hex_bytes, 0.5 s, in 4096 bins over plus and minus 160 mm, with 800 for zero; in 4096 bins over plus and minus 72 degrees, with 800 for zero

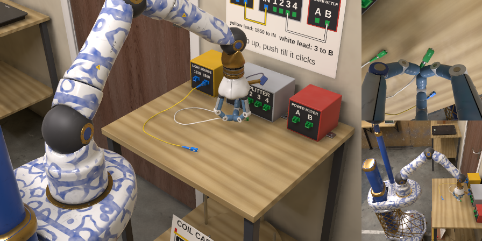R 125 812 1236, 3 100 -3, -28 -2 -96, 3, tips 0 -12 132, 3 4 133, -9 5 131. Base. Camera 868, -2 55 84, 100 4 0

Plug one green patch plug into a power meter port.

C9691F7B185E7BD486FFF800800800800800800800800800800800800
